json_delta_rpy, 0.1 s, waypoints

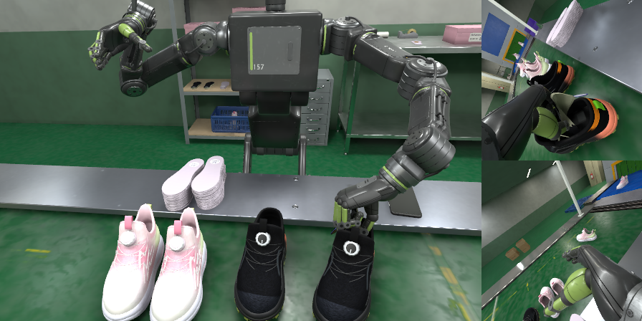R 394 -346 395, 72 56 -41, 60 -80 -5, 96, tips 15 -12 123, 21 106 124, 4 106 125, -13 107 122, -28 104 102. L 611 182 64, 27 -6 -96, 18 98 -1, 3, tips 17 -32 124, 16 -58 124, 7 -43 72, -10 -41 64, -21 -39 58. Camera 1147 40 513, -88 -13 -46, -13 99 -3

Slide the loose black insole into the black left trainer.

{"right": {"position": {"x": 0.7, "y": -0.4, "z": -0.3}}, "left": {"position": {"x": 0.5, "y": -1.5, "z": -3.7}, "rotation": {"roll": 0.1, "pitch": 0.8, "yaw": 0.2}, "grip": 0.07, "thumb": {"thumb_x": -2.3, "thumb_y": 0.8, "thumb_z": 0.1}, "index": {"index_x": -0.3, "index_y": -4.3, "index_z": 1.6}, "middle": {"middle_x": 0.0, "middle_y": -0.1, "middle_z": 0.2}, "ring": {"ring_x": -0.1, "ring_y": -0.3, "ring_z": -0.6}, "little": {"little_x": 0.3, "little_y": 0.5, "little_z": 0.3}}}
